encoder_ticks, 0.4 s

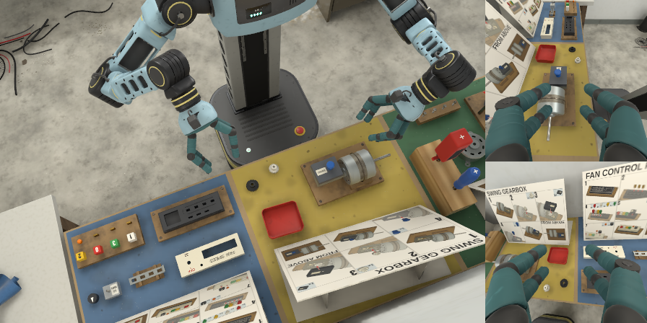R joints 15 56 11 142 -122 88 -49, 468 -268 289, 78 17 -61, 8 -98 -18, 53, tips 19 -35 131, 19 35 131, -19 35 131, -19 -35 131. L joints 40 29 -18 98 -95 98 -139, 495 110 194, 1 -73 -68, -100 0 -1, 45, tips 19 33 131, 19 -29 131, -19 -29 131, -19 29 131. Torso joints 666. Base. Camera 826 -289 1165, -35 7 -93, 35 93 -7
2219,2682,2175,3663,659,3049,1490,53,19,-35,131,19,35,131,-19,35,131,-19,-35,131,2499,2375,1847,3164,964,3167,466,45,19,33,131,19,-29,131,-19,-29,131,-19,29,131,666,0,0,2048

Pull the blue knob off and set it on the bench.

2414,2602,1834,3604,575,3000,1427,47,19,-32,131,19,32,131,-19,32,131,-19,-32,132,2528,2372,1810,3084,927,3170,414,72,19,44,131,19,-44,131,-19,-44,131,-19,44,131,666,0,0,2048
